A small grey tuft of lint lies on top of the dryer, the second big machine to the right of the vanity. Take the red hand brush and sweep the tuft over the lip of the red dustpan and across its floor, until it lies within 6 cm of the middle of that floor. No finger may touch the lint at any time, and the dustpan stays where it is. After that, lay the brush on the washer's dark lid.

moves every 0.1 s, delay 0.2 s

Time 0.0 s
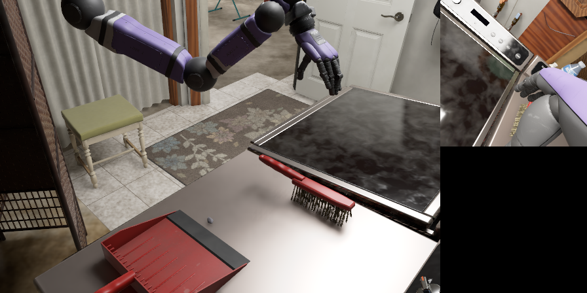C534 R566605478500600500570500428093t515490622i521603619m504605623r487605619l472601598e487608498

hold
B500502497
B500508489
B500516479
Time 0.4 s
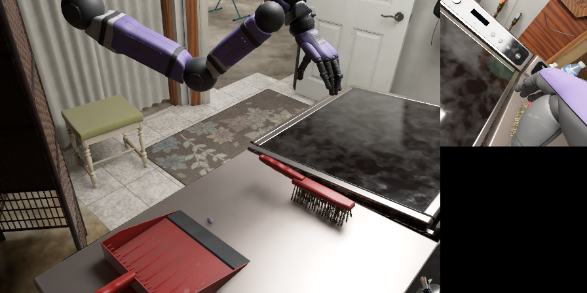C534 R566605478500600500570500428093t515490622i521603619m504605623r487605619l472601598e487608498

B500525468
B499533458
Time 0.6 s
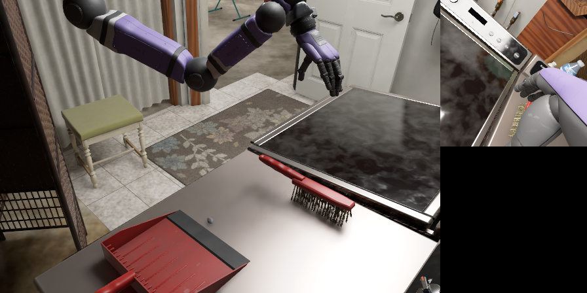C534 R566605476500600500568500427093t515490622i521603619m504605623r487605619l472601598e488608498

B497541448
B495547441
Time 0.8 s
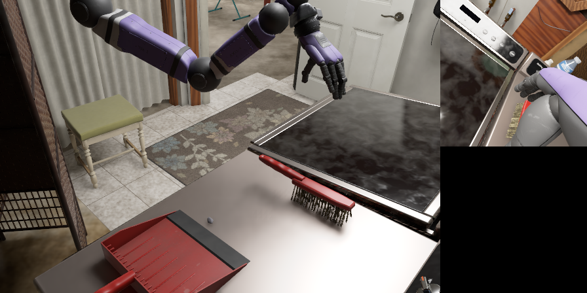C534 R568605472500600500564500423093t515490622i521603619m504605623r487605619l472601598e490608498

B493553434
B490557429
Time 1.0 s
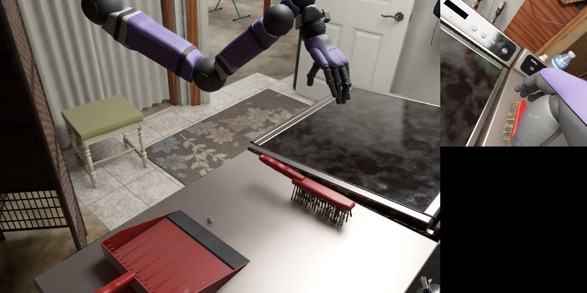C534 R570605466500600500558500418093t515490622i521603619m504605623r487605619l472601598e494608498

B486561424
B481562422
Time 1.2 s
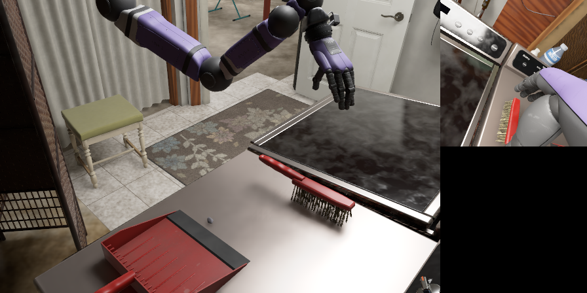C534 R571605459500600500549500413093t515490622i521603619m504605623r487605619l472601598e498608498

B477562421
B475560421
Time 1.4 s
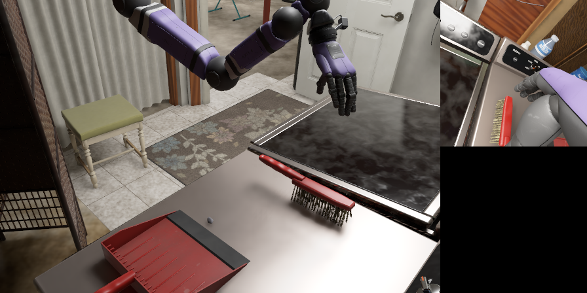C534 R570605452500600500539500408093t515490622i521603619m504605623r487605619l472601598e503608499

B472556423
B469551426
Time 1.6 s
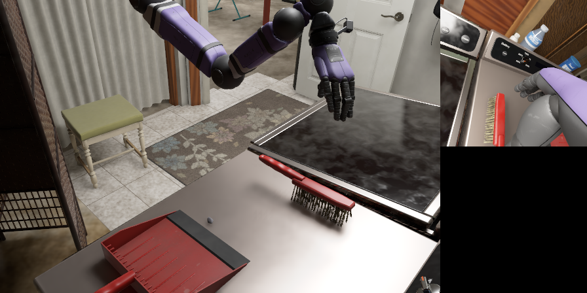C534 R567605447500600500527500404093t515490622i521603619m504605623r487605619l472601598e507608502

B469546431
B471540437
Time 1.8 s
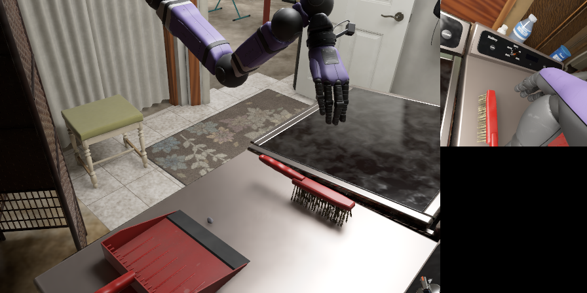C534 R563605444500600500516500401093t515490622i521603619m504605623r487605619l472601598e509608504

B473533445
B475526454
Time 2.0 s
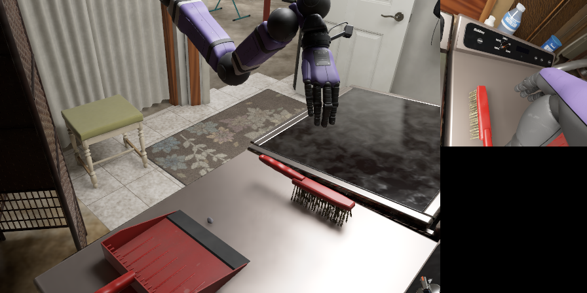C534 R558605442500600500506500400093t515490622i521603619m504605623r487605619l472601598e511608508

B480520463
B486514473
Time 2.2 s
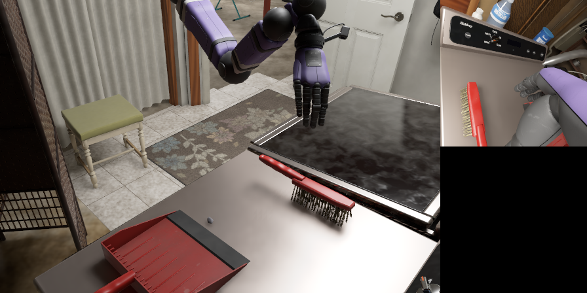C534 R553605441500600500497500400093t515490622i521603619m504605623r487605619l472601598e512608510

B491508484
B496503494
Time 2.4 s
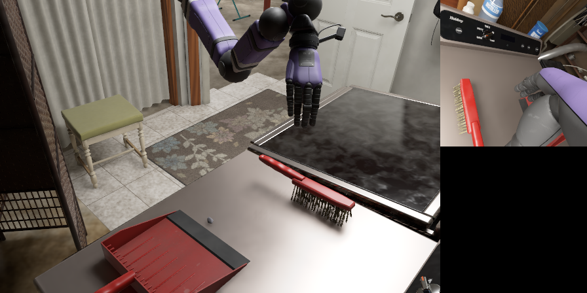C534 R550605441500600500492500400093t515490622i521603619m504605623r487605619l472601598e512608513

hold
hold
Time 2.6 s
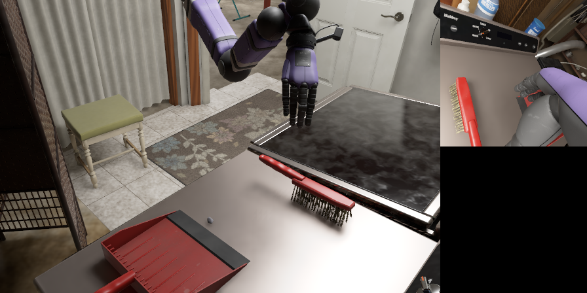C534 R548605441500600500490500400093t515490622i521603619m504605623r487605619l472601598e512608514

hold
hold
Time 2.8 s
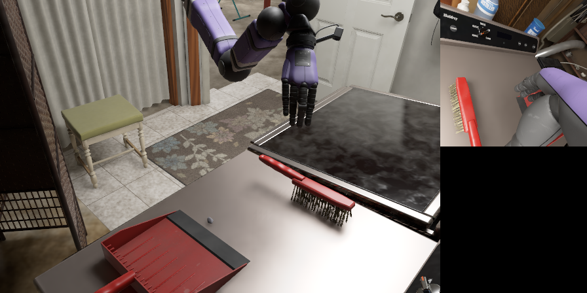C534 R548605441500600500490500400093t515490622i521603619m504605623r487605619l472601598e512608514

R514505501502499494500t500505500i500496501m500495500r500495500l500497502
R529510502504498487500t500512500i500489503m500488500r500488500l500492504
R539512502504499481500i500490503m500488500l500491504
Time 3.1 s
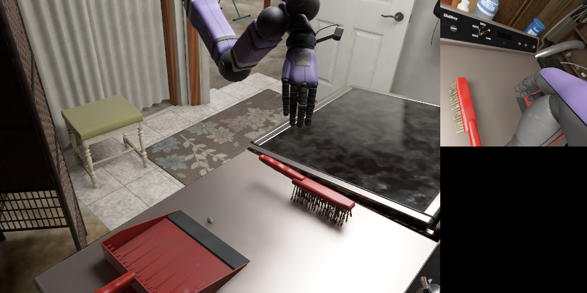C534 R548605441500600500490500400093t515490622i521603619m504605623r487605619l472601598e512608514

R542511499503500478500t500511500m500488500r500490500l501492504
R542511496502502477500t500512500i500491502m500488500r500489500l501494503
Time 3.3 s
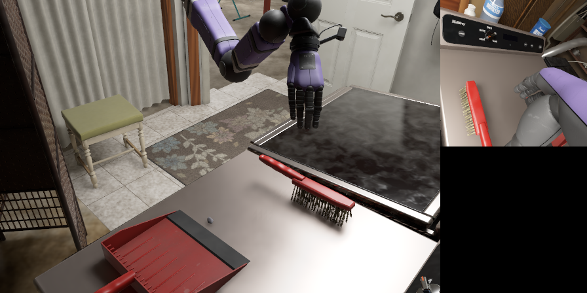C534 R555607442509600503492504400090t515495622i521599620m504600623r488600620l472599600e513609515

R540510493501505476500t500511500i500489501m500490500r500489500l500495502
R531511487498509476500i500493501m500495500r500497500l500493502
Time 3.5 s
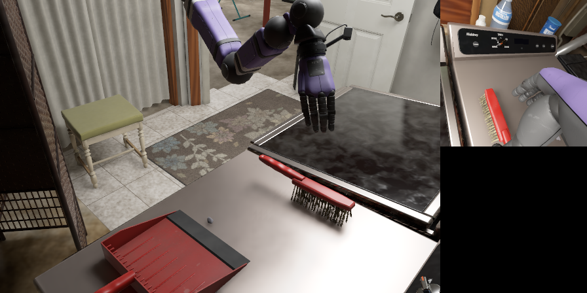C534 R564610441525597506493508401076t515502622i521593622m504592623r488593620l472593603e515612517

R523512484496512478500t500501500i500496500m500497500r500497500l500497501
R512510485496511484500t500498500i500498500e506514514
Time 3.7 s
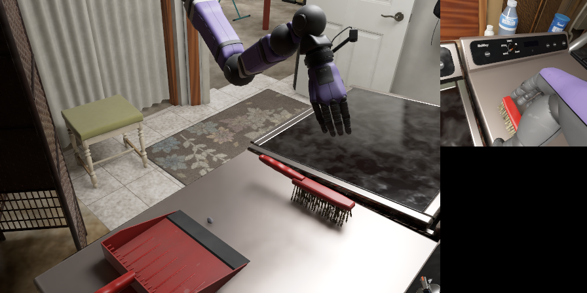C534 R574612440541591506492510401062t515509622i521587623m504585623r488586620l472589604e517614520

R502508490497509491500t500499500l500499500e513508515
R496509492497508495500t500501500i500502500l500498501
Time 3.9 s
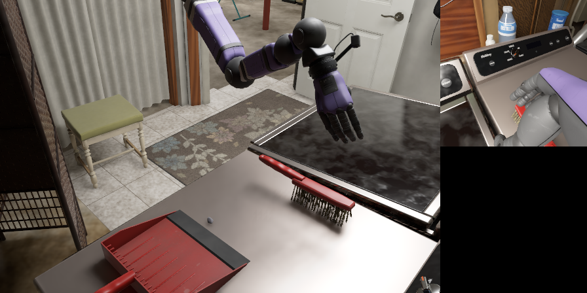C534 R580614436556583499485510402057t515512622i521584623m504583623r488585620l472586605e517618523

R494511492497508496500t500509499i500497500m500497499
R496509493498507496500t500502500i500499500m500500499l500502499
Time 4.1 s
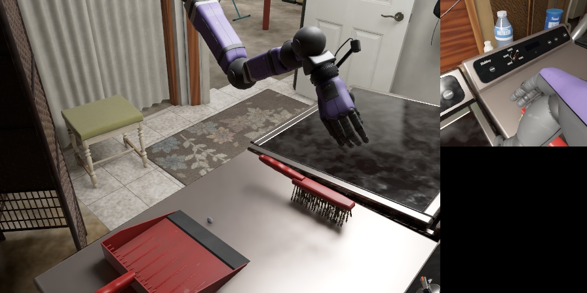C534 R581615434562578494479509403057t515511622i521583623m504582623r488583620l472586605e520620526

R497507494498507496500t500508499i500497500m500498500l500499500
R491513492497511496500t500497500i500501499m500501500l500499500
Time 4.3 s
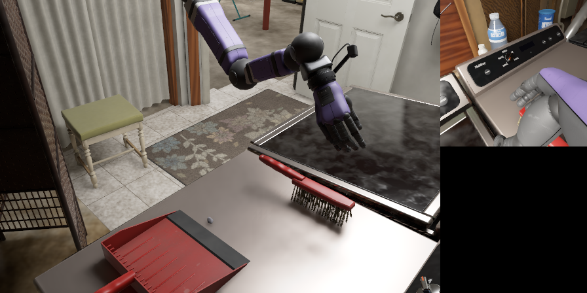C534 R580618432564576489474508404055t515513622i521583623m504582623r488583620l472584606e520621528

R481523491496518496500i500501500
R471530493496522498500
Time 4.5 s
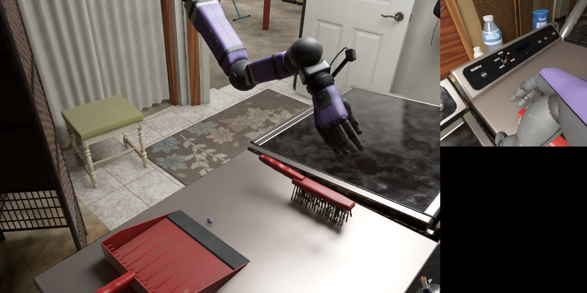C534 R579619430566574484469507405051t515516622i521581623m504581622r488583620l472585605e520622529

R465533498497523501500l501499500
R463532503498521504500
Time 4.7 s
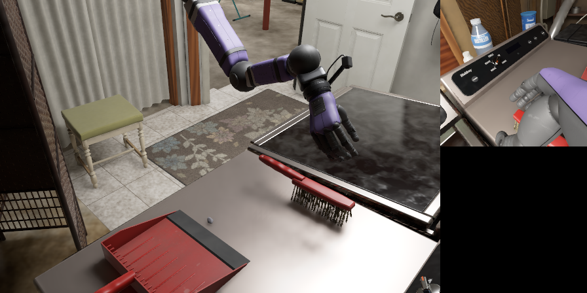C534 R575623428565571474458506409052t515515622i521582623m504581622r488583620l472584606e521625531

R467528507500518505500l501499501
R476519507500513504500
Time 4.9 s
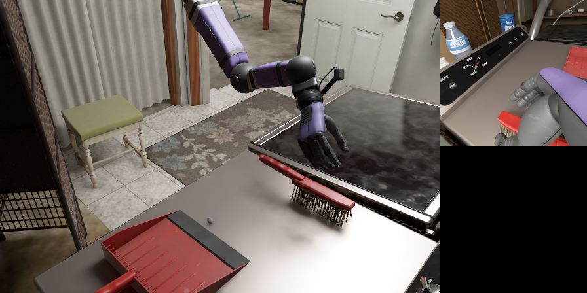C534 R568630427560570462443504418054t515513622i521582623m504582622r488583620l472583606e522628535

R489508504
Rl499501500
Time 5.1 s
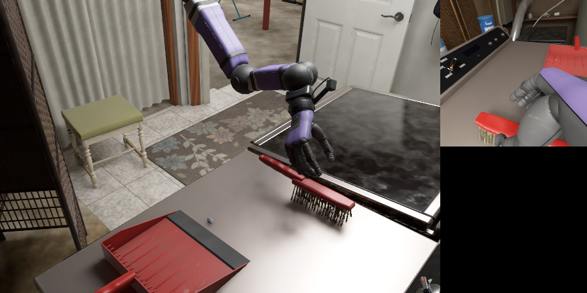C534 R560636428552572454433501426054t515513622i521582623m504582622r488583620l473583606e522629537

R501499499
hold
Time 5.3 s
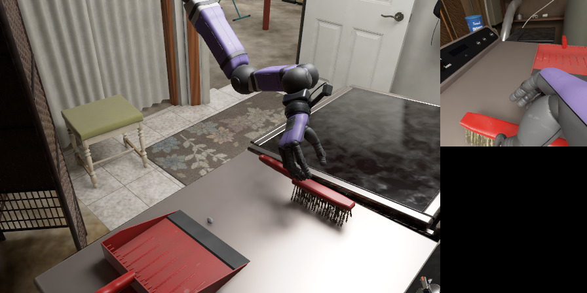C534 R557639430548573451429500430054t515513622i521582623m504582622r488583620l473582606e522630538

R501502500t500503500i500497499m500497500r500496500l500498500
R501506499i500497499
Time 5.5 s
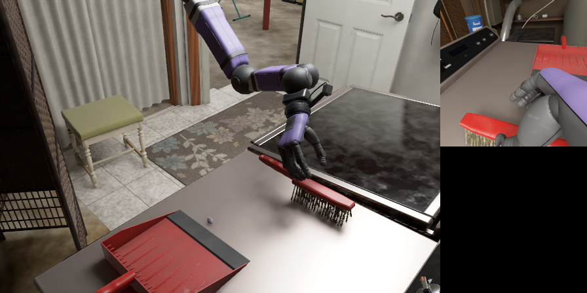C534 R557639429548573451429500430054t515513622i521582623m504582622r488583620l472583606e522630538

R501511499t500501500i500502500m500501500
R501513498t500505499i500499500m500499500
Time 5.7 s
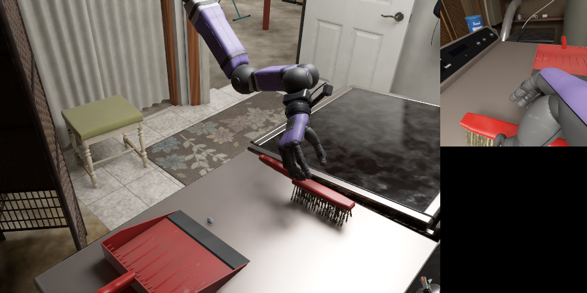C534 R557639429548573451429500430053t515513622i521582623m504581622r488582620l472583606e522630538

R501514498t500501500
R501515499t500503500i500494500
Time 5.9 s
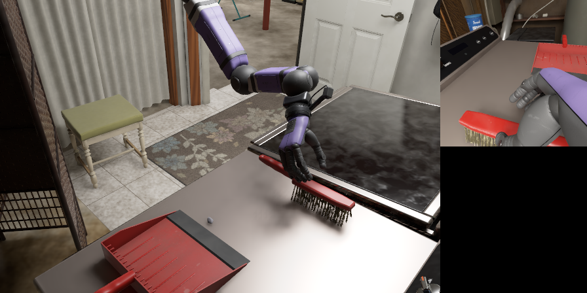C534 R557641429548573451429500430050t515515622i521580623m504580622r488580620l472581606e522631538

R501515499t500507499i500493500m500497500
R501514498t500499500i500500501m500500501l500498501
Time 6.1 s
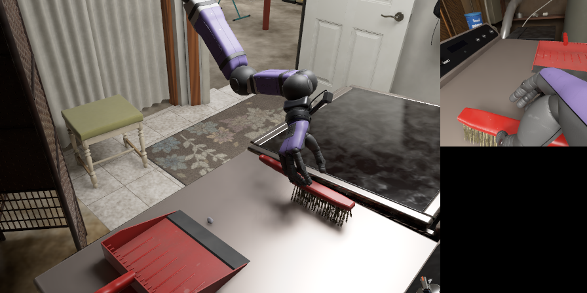C534 R558644428548573451429500430047t515518621i521580623m504580622r488579620l472581606e521632539

R500513498i500503500m500501500
R501512499
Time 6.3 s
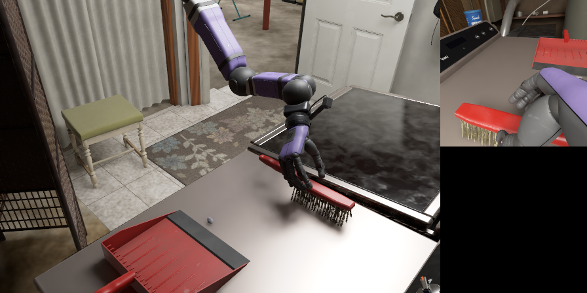C534 R558648428548573452429500430043t515519621i521576623m504578622r488579620l472581606e520633540

R501508500l500501500
hold
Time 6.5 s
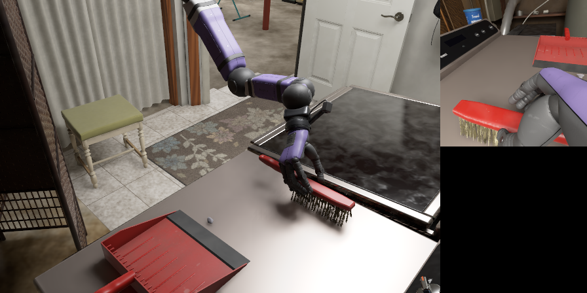C534 R558650428548573451429500430044t515519621i521578623m504578623r488579620l472580607e519634540

R500501500
Rt500503500i500496500m500496500r500495500l500496501
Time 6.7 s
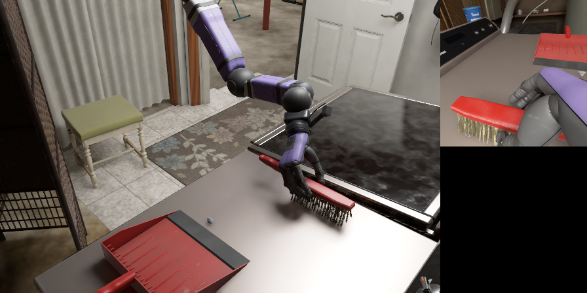C534 R558652428548573451429500430047t515517622i521579623m504579623r488579620l472579607e519634540

Rt500504500i500495500l500495501
Ri500495500m500496500r500494500l500495501
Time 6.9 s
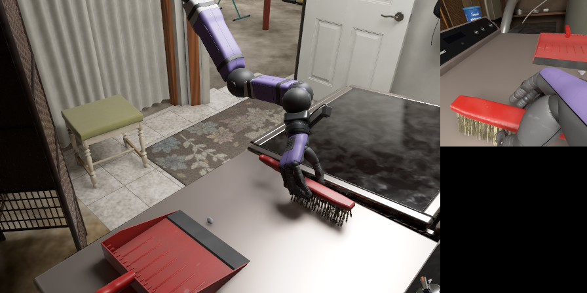C534 R558653428548573451429500430048t515517622i521579623m504579622r488579620l472581607e519634540

Rt500503500i500496500m500496500r500494500l500494500
Rt500503500i500496500m500496500r500494500l500495500
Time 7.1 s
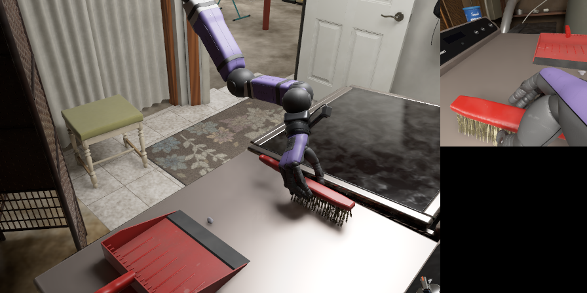C534 R558653428548573451429500430043t515519622i521576623m504577622r488576620l472577607e519634540

Ri500496500m500496500r500494500l500495500
Rt500503500i500496500m500496500r500494500l500493500
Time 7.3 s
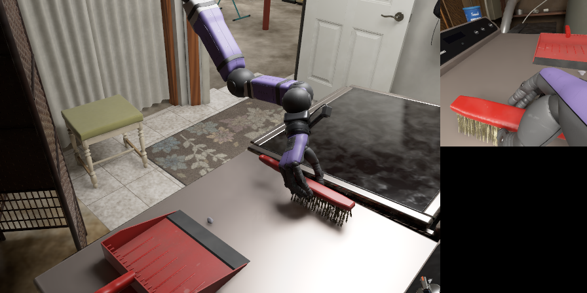C534 R558653428548573451429500430039t515520622i521574623m504575622r488573620l472574608e519634540

Rt500499500i500496500m500496500r500494500l500493500
Ri500501500m500496500r500494500l500499500
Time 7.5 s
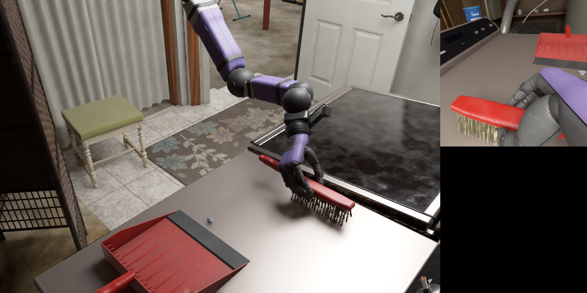C534 R558653428548573451429500430035t515522622i521571623m504572622r488569620l472571608e519634540

Rm500496500r500494500
Rt500502500i500499500m500501500r500498500l501501500
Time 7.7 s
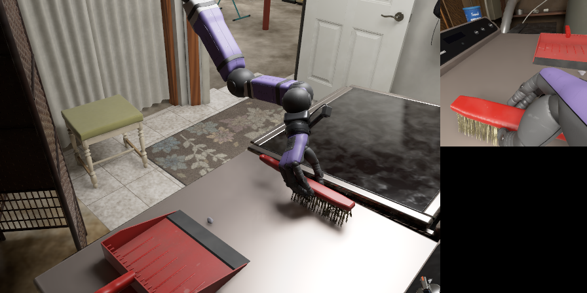C534 R558653428548573451429500430034t515521622i521570623m504570623r488565620l472567608e519634540

Rt500509499i500495500m500500499r500502499
Rt501515497i500492499m500499499r500504499
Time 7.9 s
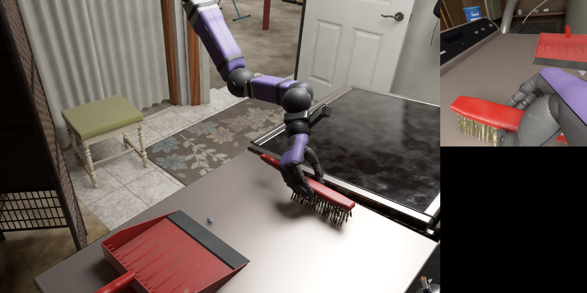C534 R558653428548573451429500430035t515519622i521571623m504568623r488562620l472567608e519634540

Rt501517496i500491498m500496499r500501499l500499500
Rt501515496m500495499r500499500
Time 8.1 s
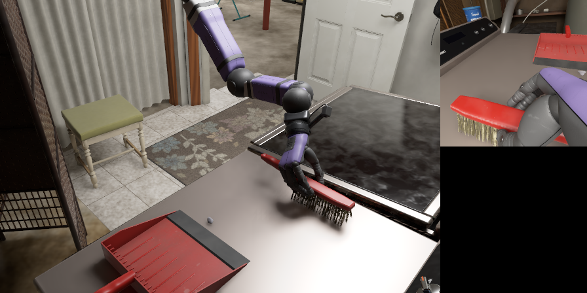C534 R558653428548573451429500430034t515520622i521569623m504569623r487562620l473567608e519634540

Rt501515496i499489498m500493499
Ri499490498
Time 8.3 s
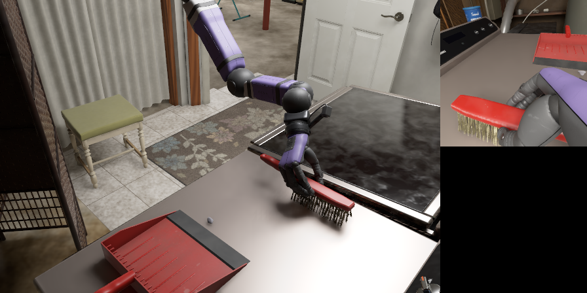C534 R558653428548573451429500430032t515523622i521569623m504569623r487564619l473567608e519634540

Rr500498499
Rr500497499
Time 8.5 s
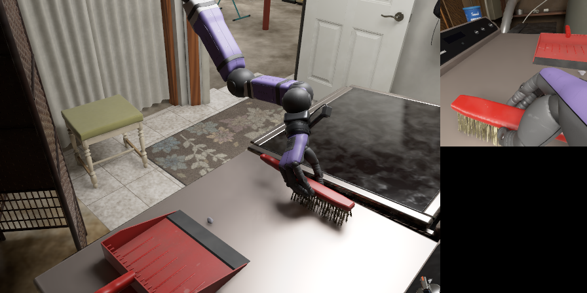C534 R558653428548573451429500430031t515522622i521569623m504569623r487564620l473567608e519634540

R499499500
R496495500t501516496r500499500
